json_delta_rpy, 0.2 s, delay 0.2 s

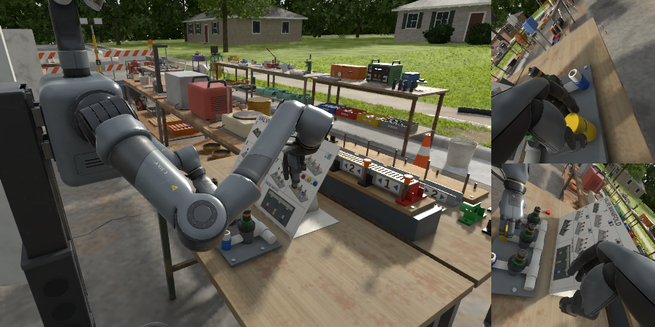R 524 -299 277, 0 0 -100, 42 91 0, 37, tips 16 20 123, 26 74 124, 6 74 125, -13 40 66. L 368 -45 75, 2 -1 -100, -33 94 -2, 36, tips 17 -20 123, 26 -72 125, 6 -74 124, -14 -43 57. Base. Camera -14 -903 665, 49 78 -39, 85 -53 0

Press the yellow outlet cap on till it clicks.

{"left": {"position": {"x": 2.9, "y": -2.0, "z": 7.6}, "rotation": {"roll": -0.1, "pitch": 0.6, "yaw": 0.1}, "ring": {"ring_x": 0.2, "ring_y": 0.9, "ring_z": 4.8}}}
